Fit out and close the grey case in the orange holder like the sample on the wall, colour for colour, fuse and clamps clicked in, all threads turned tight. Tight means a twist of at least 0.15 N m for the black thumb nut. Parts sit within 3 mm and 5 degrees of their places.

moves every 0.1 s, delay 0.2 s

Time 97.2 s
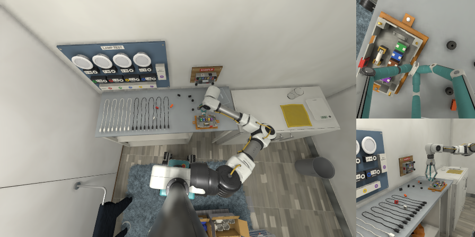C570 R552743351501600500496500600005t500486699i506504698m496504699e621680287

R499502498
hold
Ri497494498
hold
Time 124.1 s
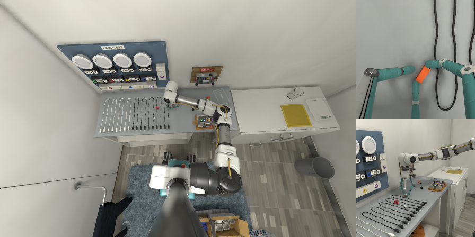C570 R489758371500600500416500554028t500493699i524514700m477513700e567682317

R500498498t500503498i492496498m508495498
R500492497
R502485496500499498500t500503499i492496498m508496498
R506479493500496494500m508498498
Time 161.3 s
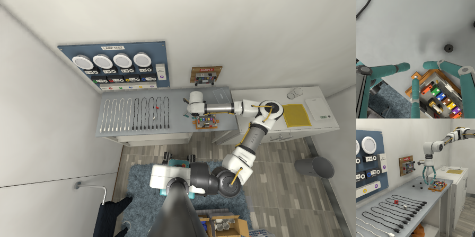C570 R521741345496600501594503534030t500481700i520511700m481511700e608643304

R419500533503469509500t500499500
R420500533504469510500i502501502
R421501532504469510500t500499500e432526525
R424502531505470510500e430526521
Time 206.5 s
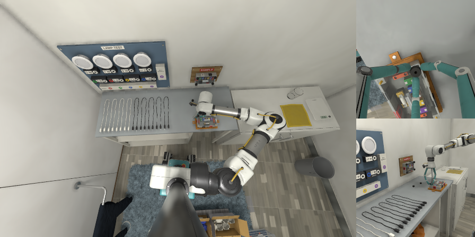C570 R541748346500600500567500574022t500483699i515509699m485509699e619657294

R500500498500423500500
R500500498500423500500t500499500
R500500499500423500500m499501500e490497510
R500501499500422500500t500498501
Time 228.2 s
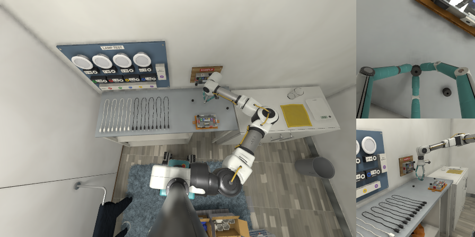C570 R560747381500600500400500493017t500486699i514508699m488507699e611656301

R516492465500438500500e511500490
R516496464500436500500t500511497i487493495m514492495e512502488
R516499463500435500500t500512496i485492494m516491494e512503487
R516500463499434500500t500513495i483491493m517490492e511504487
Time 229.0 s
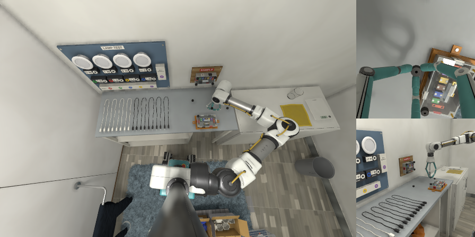C570 R570742360499600500488500401016t500487698i514508699m488507699e627652285

R511501473500453500500
R508504480500464500500
R505505487500477500500t500510497i486491494m515491494
R502506493500487500500t500508498i489493496m512493496
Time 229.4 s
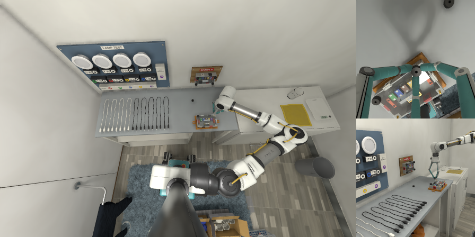C570 R574742350499600500548500413016t500487699i514508699m488507699e633651276

R500505496
hold
R499502498
hold
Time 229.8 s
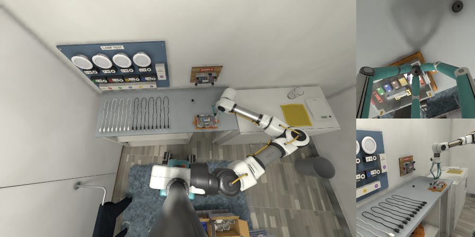C570 R575743348499600500562500421017t500486699i514508699m488507699e634652273

hold
R500501498
R500502498
R500504498
R499506498
R499507498500500499500
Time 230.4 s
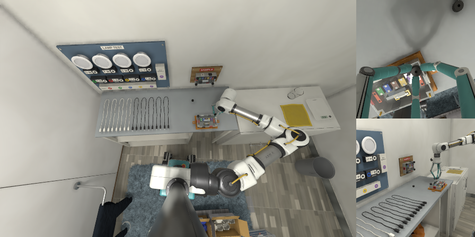C570 R575744348499600500562500421017t500486699i514508699m488507699e634653273

R499507498
R499507498
hold
hold
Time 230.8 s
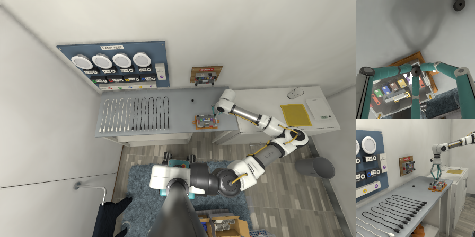C570 R575746348500600500562500421017t500486699i514508699m488507699e634653273

hold
R500501499500524500500t500510497i487493495m514492495
R500501499500549500500i486492495e492502514
R500501499500568500500m514491494
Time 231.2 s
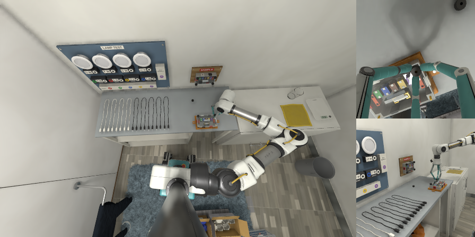C570 R575746348500600500561500421017t500486699i514508699m488507699e634654274

R500501499500575500500t500511496i485492494m515490494
R500501499500577500500i486493494m515491494e490504517
R500501499500577500500i485492494
R500501499500577499500m516491494
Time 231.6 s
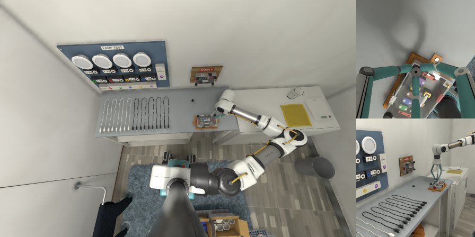C570 R575747348499600500493500400016t500486699i514508699m488507699e634655273

R500501499500578499500t500513496i483490493m518489492
R500501499500578500500t500511497i485492494m516490494e490505517
R500501499500578500500t500512496i483491493m518489492
R500501499500578500500t500514495i480490492m520488491
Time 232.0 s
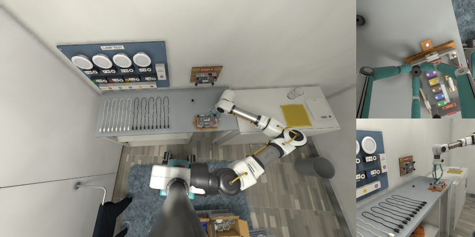C570 R576747348500600500419500442016t500486699i513508699m488507699e634655273

R500501499500577500500t500512496i482491493m517489493e490504517
R500501498500577500500t500514496i480489492m519488492
R500501498500577500500t500515495i479489491m520487491
R500501498500578500500t500512496i482491493m517489493e492505514
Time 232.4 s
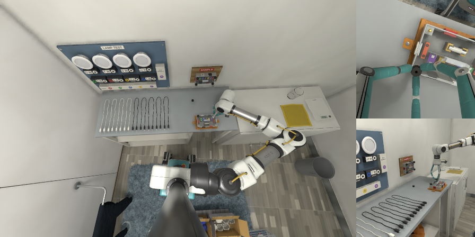C570 R576747348500600500403500526016t500486699i514508699m489507699e634656273

R500501498500578500500t500511497i484492494m515490494
R500501498500578500500t500512496i482491493m517489493
R500501498500578500500t500514495i480490492m519488492e492505514
R500502498500578500500t500515494i479489491m520487491
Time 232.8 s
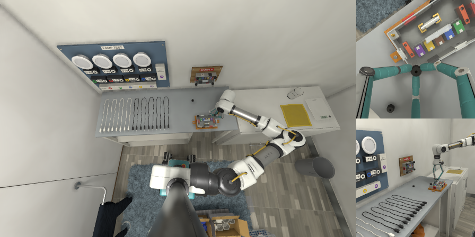C570 R576747348500600500458500591016t500486699i514508699m488507699e635657273

R500501498500578500500t500515495
R499501498500578500500e492505514
R499501498500577500500
R499501498500577500500
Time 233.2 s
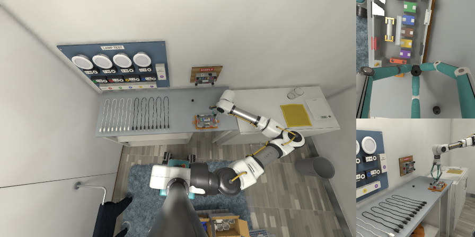C570 R576747348500600500544500590016t500486699i514507699m489507699e635658273

R499502498500577500500t500512496i484493494m514491494e492505514
R499501498500578500500t500504499i494497498m505497498
R499501499500570500500t500499500i501500500m499500500
R499501499500529500500t500499500i501501500m499501500
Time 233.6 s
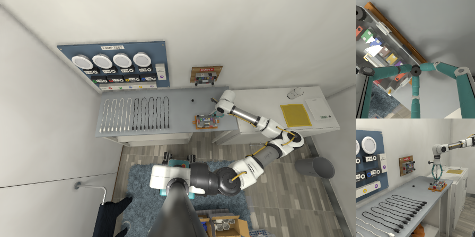C570 R576747348500600500597500524016t500486699i514507699m489507699e635659273

R499502499500482500500t500498500i501501500m499501500e491502516
R499501499500445500500i501501500m499500500
R499501499500429500500i501501500m499500500
R499500500501424500500e490498518
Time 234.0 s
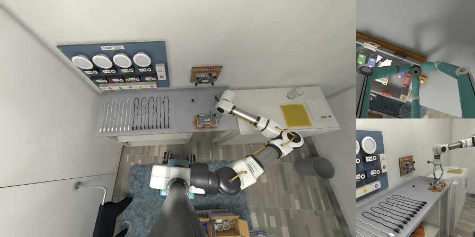C570 R576747348500600500600500499021t500483699i516508699m487508699e635660272

R500500500501423500500
R500499499501423500500i499499500m500501500
R500500498500423499500
R499500498500423499500e490498518
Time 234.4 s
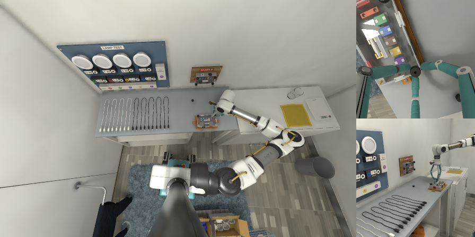C570 R576747348500600500567500574023t500482699i517509699m485508699e635659273

R499500499500423499500t500499500i500501500m498501500
R499500499500422500500
R499500498500422500500
R499500498500422500500t500499500m499500500e491499516
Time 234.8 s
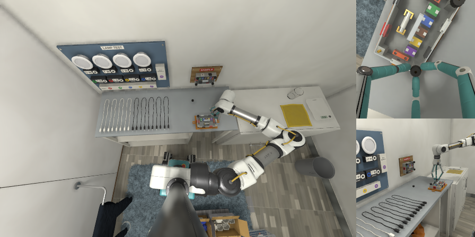C570 R576747348500600500486500599023t500482699i516509699m485509699e635658273

R499500498500423500500
R499500499500423499500
R499500499500423500500i501501501e491499516
R500501499500422500500
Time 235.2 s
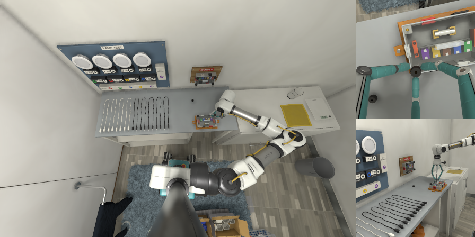C570 R576747348500600500415500552025t500481699i516509699m484510699e635657273

R500500499500422500500
R499501499501422500500e491499516
R499501499501423500500
R499500498501423500500
